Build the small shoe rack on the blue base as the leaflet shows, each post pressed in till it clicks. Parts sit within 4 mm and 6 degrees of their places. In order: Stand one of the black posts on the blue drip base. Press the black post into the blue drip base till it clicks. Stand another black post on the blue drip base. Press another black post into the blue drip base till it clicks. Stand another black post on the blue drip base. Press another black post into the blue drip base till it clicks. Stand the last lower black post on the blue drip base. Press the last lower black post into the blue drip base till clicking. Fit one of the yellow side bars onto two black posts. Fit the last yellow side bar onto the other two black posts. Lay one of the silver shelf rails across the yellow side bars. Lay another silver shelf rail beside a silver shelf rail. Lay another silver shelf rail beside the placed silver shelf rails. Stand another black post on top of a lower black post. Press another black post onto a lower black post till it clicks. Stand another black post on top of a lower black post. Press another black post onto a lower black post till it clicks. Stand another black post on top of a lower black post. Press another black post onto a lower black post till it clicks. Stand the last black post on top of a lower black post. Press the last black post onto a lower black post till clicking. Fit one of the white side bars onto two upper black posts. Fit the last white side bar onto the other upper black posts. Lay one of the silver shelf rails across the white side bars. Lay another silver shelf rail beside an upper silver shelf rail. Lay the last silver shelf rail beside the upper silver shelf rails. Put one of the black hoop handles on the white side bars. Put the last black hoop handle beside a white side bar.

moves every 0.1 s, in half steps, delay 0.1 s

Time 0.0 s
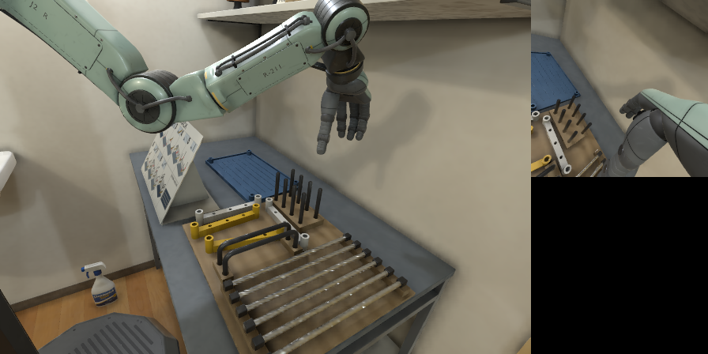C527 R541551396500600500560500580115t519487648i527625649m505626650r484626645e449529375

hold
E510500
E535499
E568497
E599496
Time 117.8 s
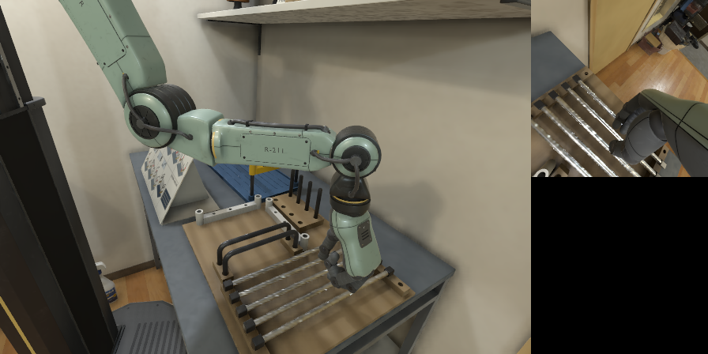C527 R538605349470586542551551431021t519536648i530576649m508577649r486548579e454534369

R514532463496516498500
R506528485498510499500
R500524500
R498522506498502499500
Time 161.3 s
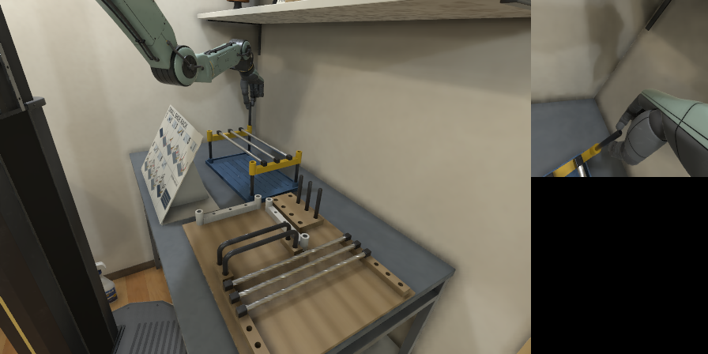C527 R487567553503600505541494591013t519534649i521579650m508552586r487548579e439520443

R496468494m500500503
R493476486
R490486478
R490494478
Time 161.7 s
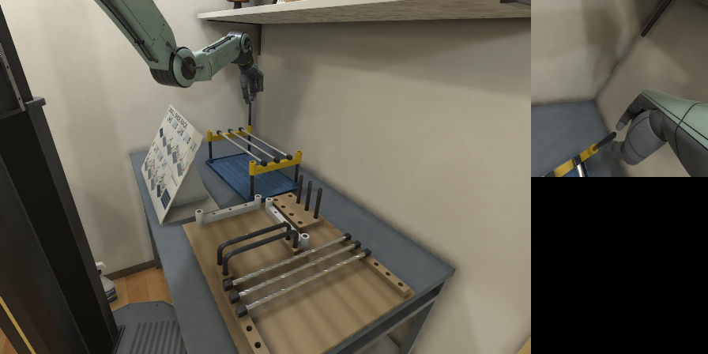C527 R486561550503600506541493591013t519534649i520579650m508552589r487548580e439522441

R494502484
R497508492
R500512496
R501512498
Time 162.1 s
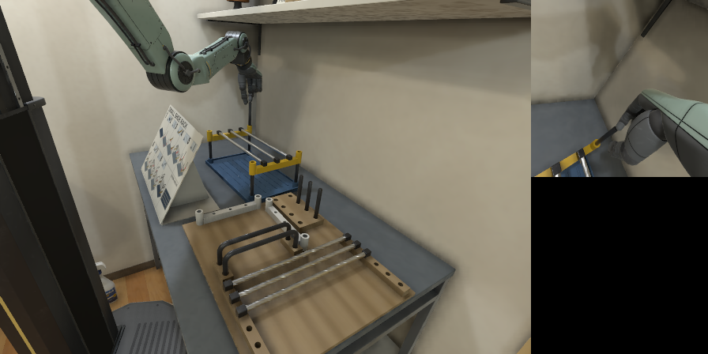C527 R485562548503600506541493591013t519534649i521579650m508552589r487548580e438524439

R499516497
R499522497497500501500
R499526497
R499530497
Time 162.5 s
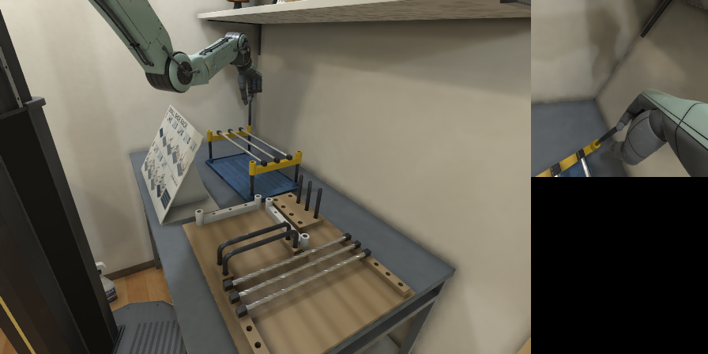C527 R485562548504600507541492591012t519534649i521578650m508552589r487548580e438524439

R498536495i500502501
R498540495
R498544495
R498546495i499502501
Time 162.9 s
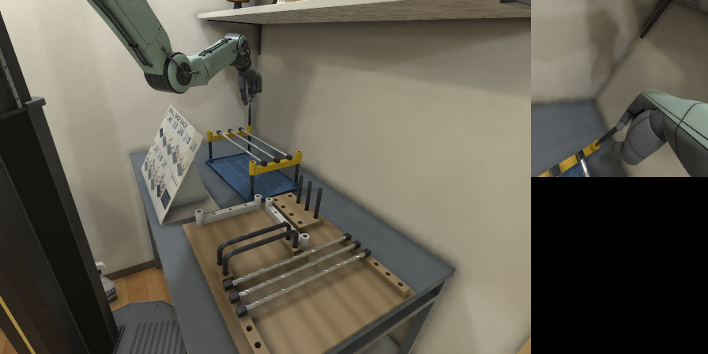C527 R485562548504600509541490591012t519534649i521578650m508552589r487548580e437524438

hold
hold
R500530496
R500512496
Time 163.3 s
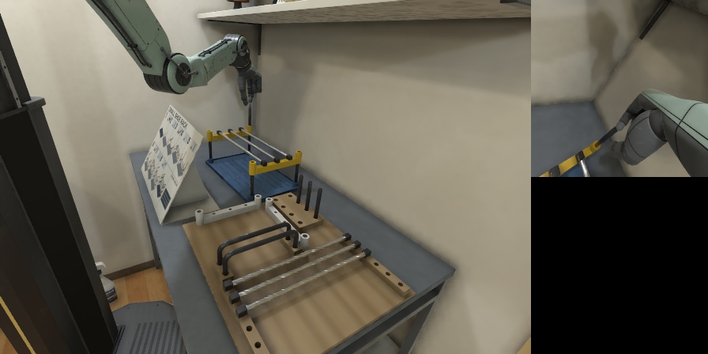C527 R485562548505599510541489591012t519534649i520578650m508552589r487548580e437525438

R499492497i499502501
R496478494496502500500
R489478469503510497500i500499500
R486492437509516495500
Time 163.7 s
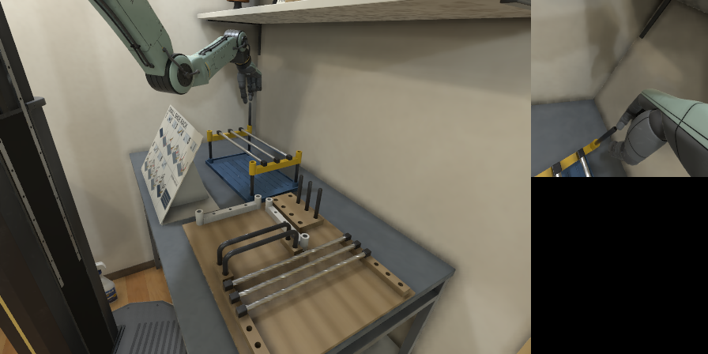C527 R484559546504600507543492590014t519534649i520581651m508552589r487548580e437525438

R499508412511520494500
R518516403511520494500
R532522402509520495500
R539524406508520497500
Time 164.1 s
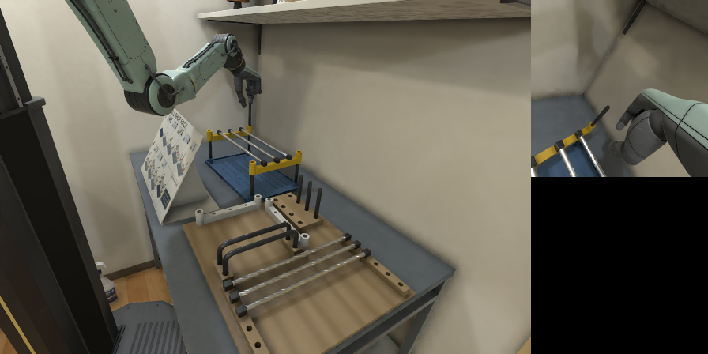C527 R485561528510598514555482582013t519534649i520580651m508552589r487548580e430535422

R541524406505520498500
R542522405503520497500
R543520405503520499500
R543520407502520501500
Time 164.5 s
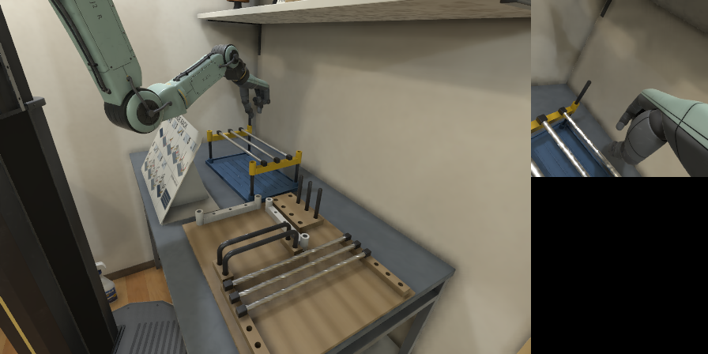C527 R495566507514598517566478572013t519534649i520580651m508552589r487548580e425541406

R542520409500520500500
R542520409499518502500
R542522409497518503500
R544524410497518503500
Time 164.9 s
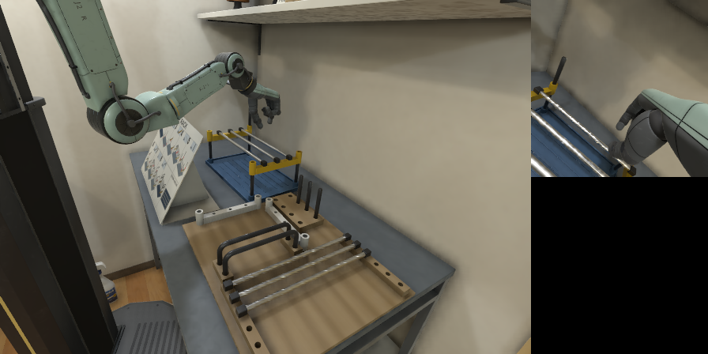C527 R504570487515598516576478562013t519534649i520580651m508552589r487548580e420544395

R548526414496516505500
R549530417494514504500
R553530418494512504500
R552532420493510506500
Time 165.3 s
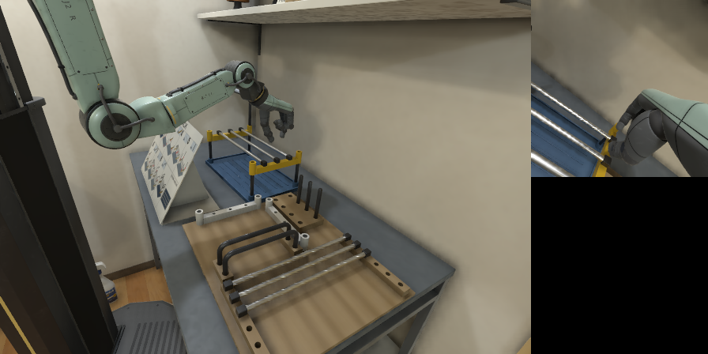C527 R514576468513598512583483553013t519534649i520580651m508552589r487548580e418544390

R554534421493510506500
R555536424493512506500
R553538427493510506500
R548538436494508504500
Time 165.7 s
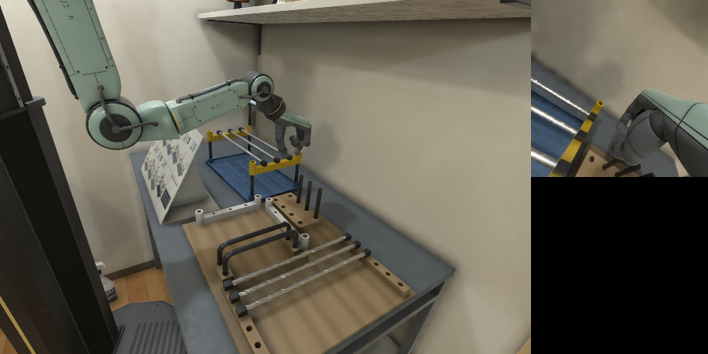C527 R526584450509599507588489547013t519534649i520580651m508552589r487548580e421544389

R535536450494508504500
R524534465494506504500
R513532484497504501500
R504530495
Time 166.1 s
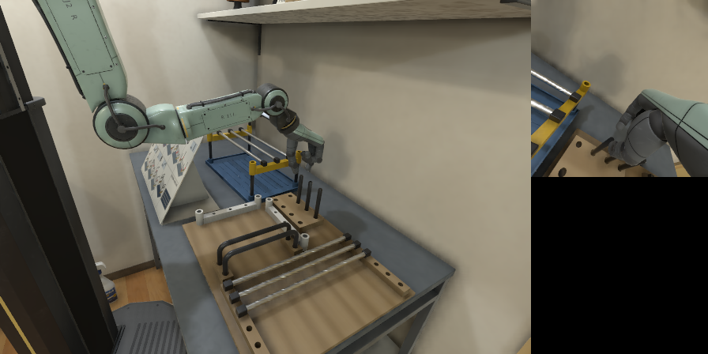C527 R533592440505600503590494543013t519534649i520580651m508552589r487548580e425544389

R500528500
R498526499
R498526499
R500524500
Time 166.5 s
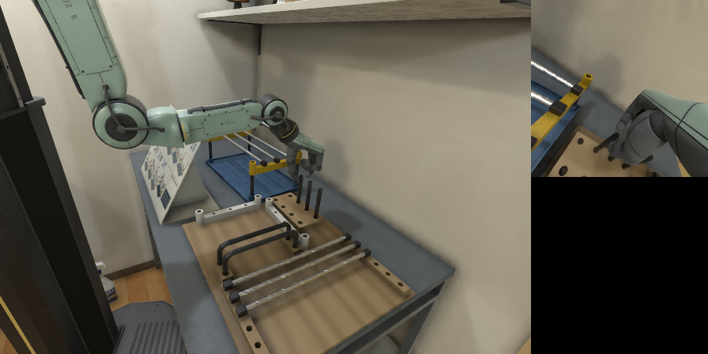C527 R533598440506600503590494543013t519534649i520580651m508552589r487548580e425544389

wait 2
R500500500
hold
Rt500501500i501496499
Rt500505500i501493499
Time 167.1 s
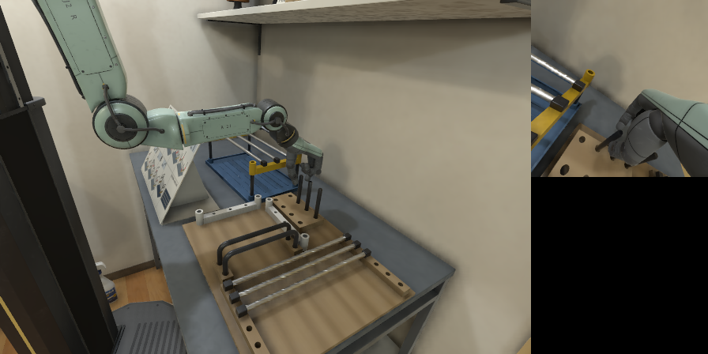C527 R534600440506600503590494543013t519534649i520580651m508552589r487548580e425544389

hold
Rt500504500i500496500
Rt500504500i500497500
Rt500504500i500496500
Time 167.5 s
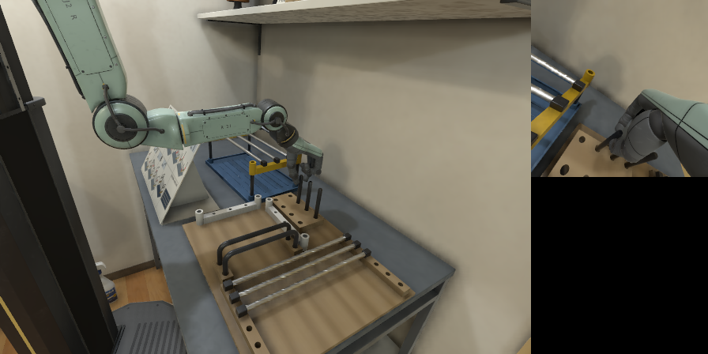C527 R534600440506600503590494543005t520538649i521573650m508552589r487548580e425544389

Rt500504500
Rt500504500i501496500
Rt500503499i500497499
Rt500508497i501492497m500500497r500500497
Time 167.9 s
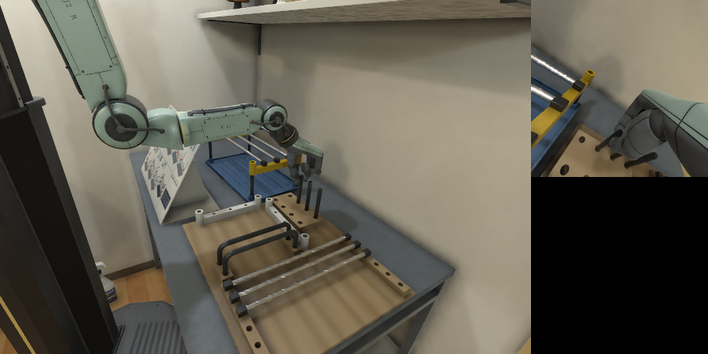C527 R534600440506600503590494543001t520541649i521571650m508552589r487548580e425544389

Rt501513495i502488495m500500496r500500496
Ri502488496
R500498500t502513496m500500496r500500496
R500488500m500500496
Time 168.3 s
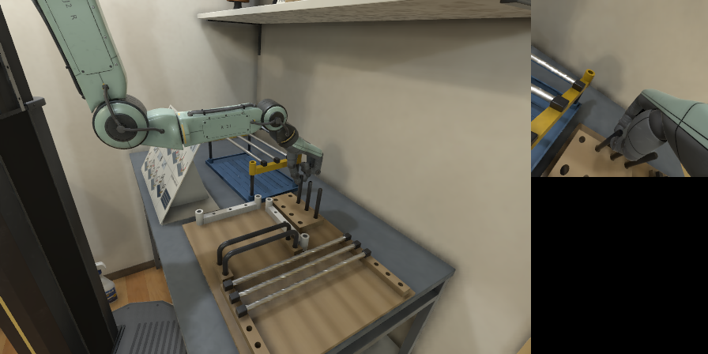C527 R534600440506600503590494543000t519543648i522569649m508552586r487548576e425544389

R500478500i502488496m500500496r500500497
R498472499m500500496r500501497
R498470499
R499466502497498501500m500500496r500501497
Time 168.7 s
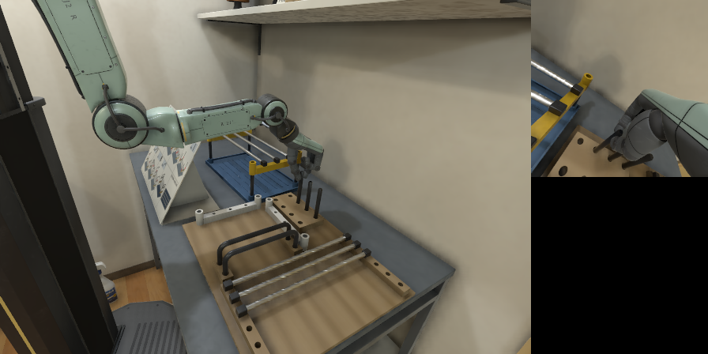C527 R533595440506600503590493543000t519543648i522569650m508552581r487549572e425544389

R498458506496494498500
R488444512497492497500m500501497r500501497
R478432521497488497500
R469424532494486498500
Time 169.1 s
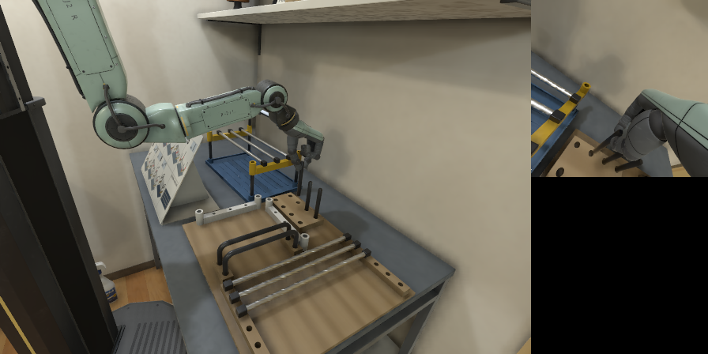C527 R532585442508600501588493547000t519543648i522569650m508553577r487550569e425544389

R460420542494484498500t503512496m500501499r500502499
R452424549495484496500
R446430553494484498500
R440438557494482498500
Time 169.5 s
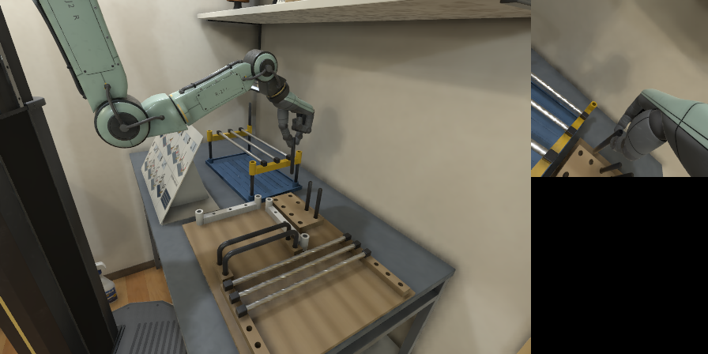C527 R524570449511599498582492556000t520543648i522569650m508554576r487552567e424544391

R437444560496482498500
R433454563496482498500
R430460565496482498500
R429466567498484499500
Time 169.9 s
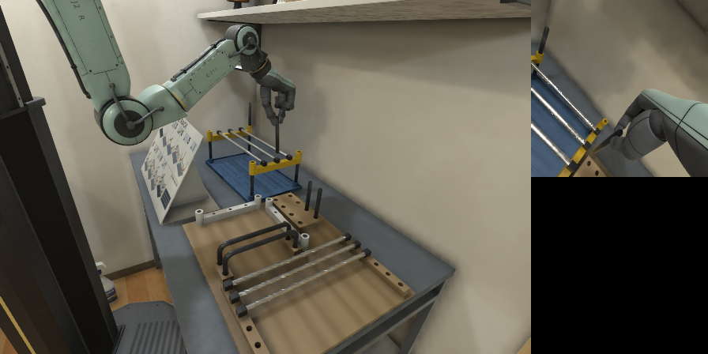C527 R508556464514599496573492568000t520543648i522569650m508554576r487552567e423543395

R428472569497484501500
R428480569497482501500
R427486568499482502500
R426490570499482502500
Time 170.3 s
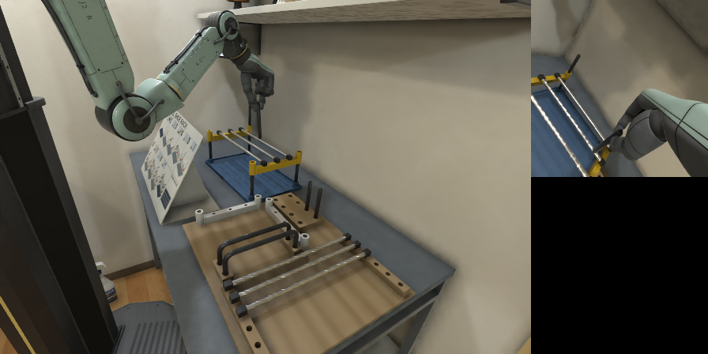C527 R494551477515599495565493576000t520543648i522569650m508554576r487552567e423543398

R426494570499482502500
R428500571501480503500
R428504571501480503500
R428506571502482505500
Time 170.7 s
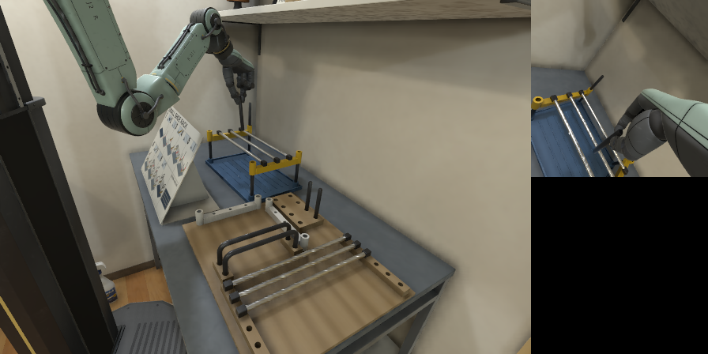C527 R478550493515599497554494584000t520543648i522569650m508554576r487552567e422542404

R428508571502482505500
R430512570504482506500
R432514571505482509500
R435518570505480509500
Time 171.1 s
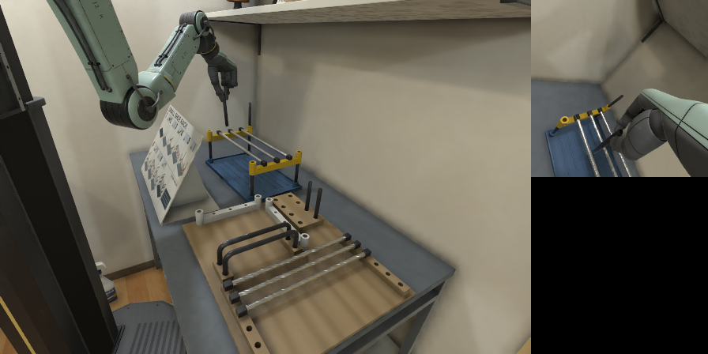C527 R462552508513599499542495591000t520543648i522569650m508554576r487552567e421541411

R439522565504480511500
R450526555506482511500
R465528541507484509500
R481528522505488509500
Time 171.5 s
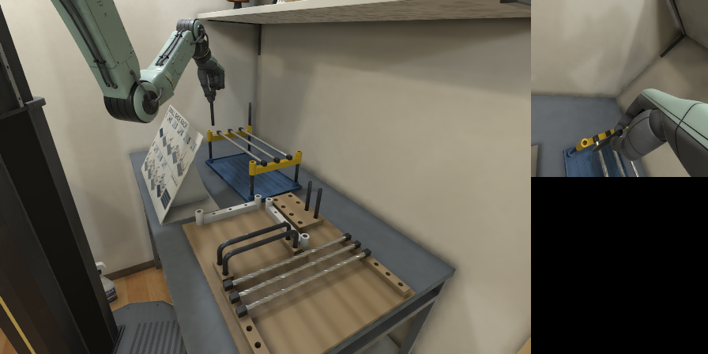C527 R447557524505600504528495596000t520543648i522569650m508554576r487552567e420539417

R493524506504494506500
R501514498
hold
hold
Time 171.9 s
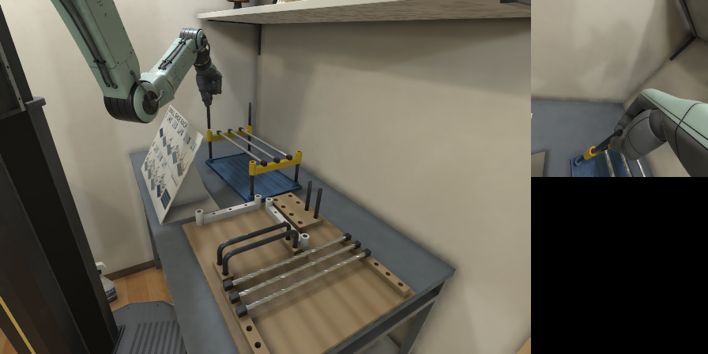C527 R445562526501600506524494597000t520543648i522569650m508554576r487552567e420539416

hold
R499500502
R498502504
R498506504
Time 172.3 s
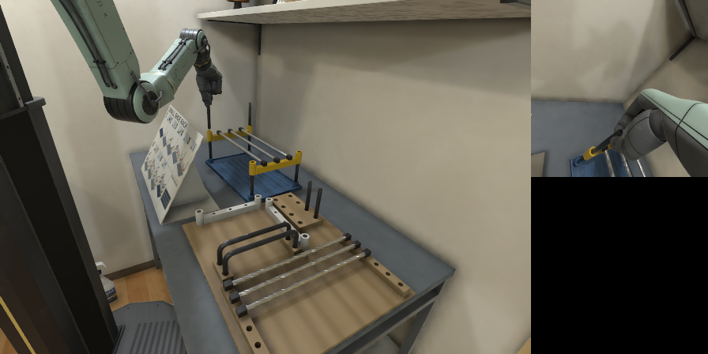C527 R445562526501600506524494597000t520543648i522569650m508554576r487552567e420539416

R499508502
R500510500
R501510498
R499510497
